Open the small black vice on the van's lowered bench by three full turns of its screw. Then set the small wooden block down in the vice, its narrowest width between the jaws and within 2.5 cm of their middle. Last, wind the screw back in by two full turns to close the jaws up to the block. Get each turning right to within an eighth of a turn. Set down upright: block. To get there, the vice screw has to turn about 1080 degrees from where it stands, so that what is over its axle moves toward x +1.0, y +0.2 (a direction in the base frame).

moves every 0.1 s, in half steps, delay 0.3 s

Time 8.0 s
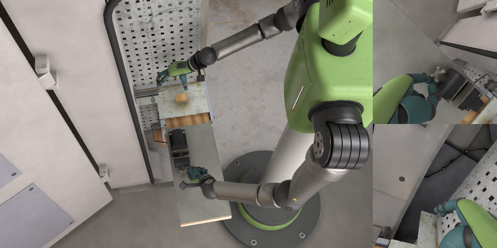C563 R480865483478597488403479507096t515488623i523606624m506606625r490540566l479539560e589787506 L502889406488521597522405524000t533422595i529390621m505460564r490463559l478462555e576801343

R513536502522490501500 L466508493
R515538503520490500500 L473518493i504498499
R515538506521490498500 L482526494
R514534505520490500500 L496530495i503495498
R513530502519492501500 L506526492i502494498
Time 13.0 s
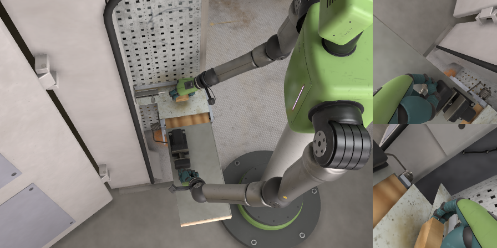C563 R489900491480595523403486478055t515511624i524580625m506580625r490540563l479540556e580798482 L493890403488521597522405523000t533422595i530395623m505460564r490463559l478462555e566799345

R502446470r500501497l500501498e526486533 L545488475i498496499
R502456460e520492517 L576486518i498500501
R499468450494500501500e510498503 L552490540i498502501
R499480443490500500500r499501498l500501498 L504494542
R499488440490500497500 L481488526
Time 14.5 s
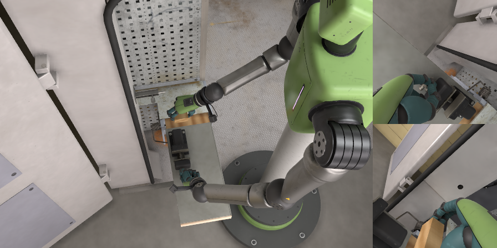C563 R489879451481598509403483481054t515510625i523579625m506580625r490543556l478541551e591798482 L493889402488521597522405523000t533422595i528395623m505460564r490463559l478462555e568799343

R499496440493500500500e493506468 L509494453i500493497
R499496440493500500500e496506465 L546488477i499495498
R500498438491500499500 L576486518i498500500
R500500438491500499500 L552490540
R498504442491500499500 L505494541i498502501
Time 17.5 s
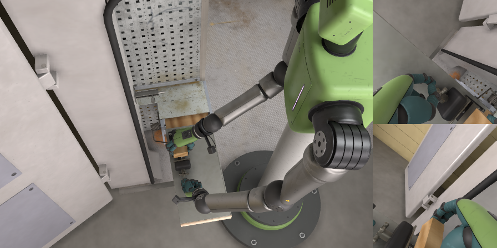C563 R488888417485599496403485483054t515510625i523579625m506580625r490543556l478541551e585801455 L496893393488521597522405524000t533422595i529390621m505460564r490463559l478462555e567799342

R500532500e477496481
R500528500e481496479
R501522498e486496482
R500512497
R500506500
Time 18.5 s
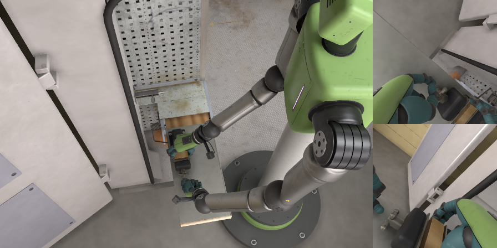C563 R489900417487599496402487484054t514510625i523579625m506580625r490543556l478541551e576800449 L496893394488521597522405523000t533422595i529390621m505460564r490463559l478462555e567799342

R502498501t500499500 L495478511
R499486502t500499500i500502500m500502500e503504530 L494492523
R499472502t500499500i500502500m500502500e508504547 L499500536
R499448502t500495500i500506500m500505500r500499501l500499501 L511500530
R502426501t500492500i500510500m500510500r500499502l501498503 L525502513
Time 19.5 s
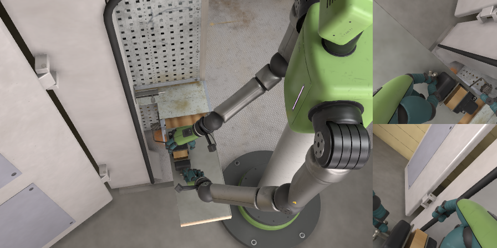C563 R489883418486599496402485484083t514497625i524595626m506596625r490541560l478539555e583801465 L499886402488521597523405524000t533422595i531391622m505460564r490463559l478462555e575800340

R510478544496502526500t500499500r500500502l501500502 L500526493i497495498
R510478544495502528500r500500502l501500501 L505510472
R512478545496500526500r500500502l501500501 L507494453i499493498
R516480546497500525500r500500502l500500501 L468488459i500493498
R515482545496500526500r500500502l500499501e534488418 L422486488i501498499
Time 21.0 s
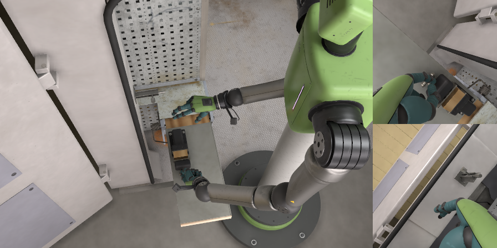C563 R495866444437577488424436488096t515488623i524606624m506606625r490541566l478539560e611797449 L497886402488521597522405524000t533422595i531388620m505460564r490463559l478462555e573800341

L512534501i496499500
L502528494i496497499
L507510473
L507494453i499495499
L466488461i501494498
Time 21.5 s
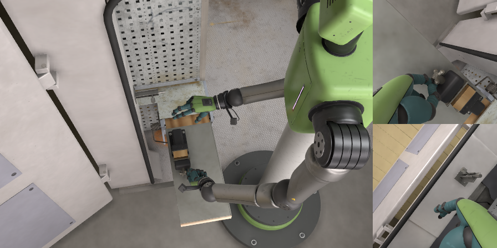C563 R495866444437577488424436488096t515488623i524606624m506606625r490541566l478539560e611797448 L501892404488521597522405523000t533422595i528396623m505460564r490463559l478462555e574800343

R500500500 L422486488i502497499
L437490519i502499499
L480496535i502500500
L508490530
L517480514e534506480
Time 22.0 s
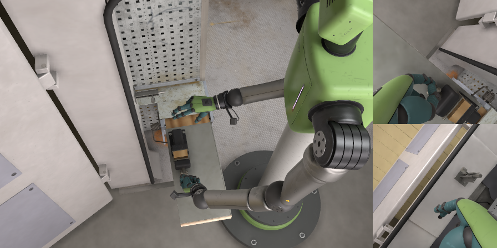C563 R495866444437577488424436488096t515488623i524606624m506606625r490541566l478539560e611797448 L492890397488521597522405523000t533422595i527390622m505460564r490463559l478462555e568799341

L525480506
L531488508i499502500
L534500507
L533510506i497503501
L528520505
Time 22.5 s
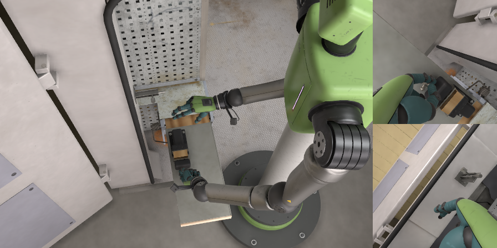C563 R495866443437577488424436488096t515488623i524606624m506606625r490541566l478539560e611797448 L495886403488521597522405524000t533422595i531388621m505460564r490463559l478462555e570800341

L523528506i496501501
L510534503i496498500
L502530494i496496499
L505510472
L515494454
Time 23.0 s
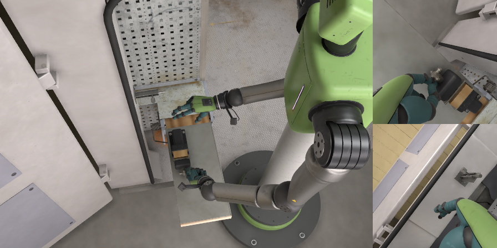C563 R495866443437577488424436488096t515488623i524606624m506606625r490541566l478539560e611797448 L501890404488521597523405523000t533422595i530395623m505460564r490463559l478462555e575800342

L512492462i500495498
Li502497499
Li503499500
hold
L493500500i501501500
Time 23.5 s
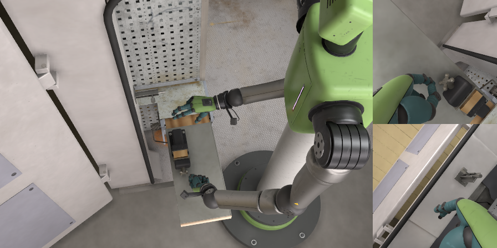C563 R495866443437577488424436488096t515488623i524606624m506606625r490541566l478539560e611797448 L503891397488521597522405524000t533422595i526391622m505460564r490463559l478462555e576800339

L456494500
L423490501
L437492519
L477496535
L505490528
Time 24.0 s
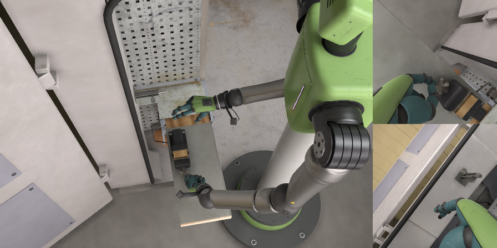C563 R495866443437577488424436488096t515488623i524606624m506606625r490541566l478539560e611797448 L497891397488521597522405523000t533422595i529390621m505460564r490463559l478462555e572800340

L516480512
L526480504
L533488509
L534500507i498503501
L533510506i497503501
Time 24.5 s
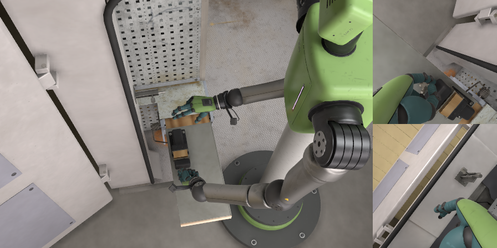C563 R495866443437577488424436488096t515488623i524606624m506606625r490541566l478539560e611797448 L494887403488521597522405524000t533422595i530388620m505460564r490463559l478462555e568799343

L528522505i496502501
L521530505
L509534501i496499500
L496530499i497496499
L481522496
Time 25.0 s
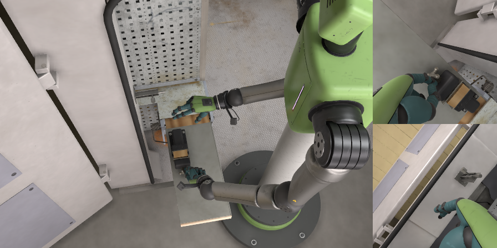C563 R495866443437577488424436488096t515488623i524606624m506606625r490541566l478539560e611797448 L501889405488521597523406524000t533422595i530394622m505460564r490463559l478462555e575800342

L475512490
L494502471i501494498
L513492450499500502500i501494498
L524478443i504494498e551506438
L523466450i503499499
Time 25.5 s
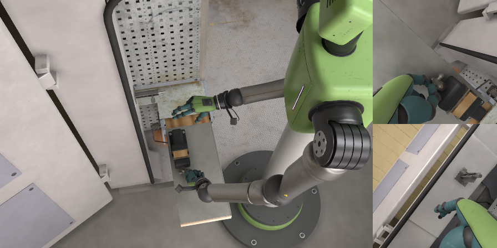C563 R495866443437577488424436488096t515488623i524606624m506606625r490541566l478539560e611797448 L499894404488521597521405523000t533422595i524394623m505460564r490463559l478462555e567799347

L525456444i503501500
L524452439
L521460446
L515470462
L508484481
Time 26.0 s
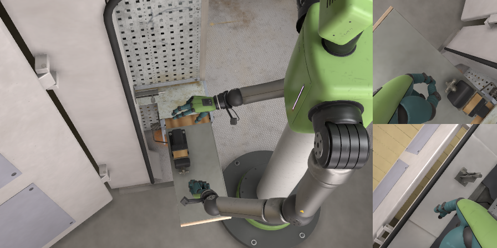C563 R495866443437577488424436488096t515488623i524606624m506606625r490541566l478539560e611797448 L505886388488522597522405524000t533422595i529390621m505460564r490463559l478462555e580800331

L503494495
hold
hold
hold
hold
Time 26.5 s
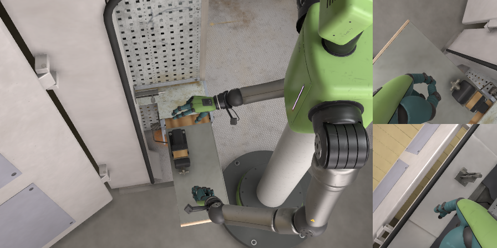C563 R495866443437577488424436488096t515488623i524606624m506606625r490541566l478539560e611797448 L507881381488522597522405524000t533422595i529390621m505460564r490463559l478462555e587798323

hold
hold
hold
hold
hold
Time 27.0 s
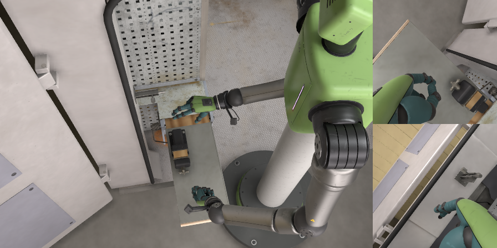C563 R495866443437577488424436488096t515488623i524606624m506606625r490541566l478539560e611797448 L507881381488521597522405524000t533422595i529390621m505460564r490463559l478462555e587798323

hold
hold
hold
hold
hold
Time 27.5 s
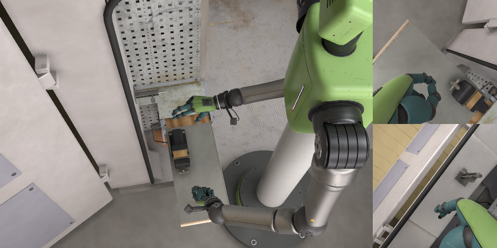C563 R495866443437577488424436488096t515488623i524606624m506606625r490541566l478539560e611797448 L507881381488521597522405524000t533422595i529390621m505460564r490463559l478462555e587798323

done
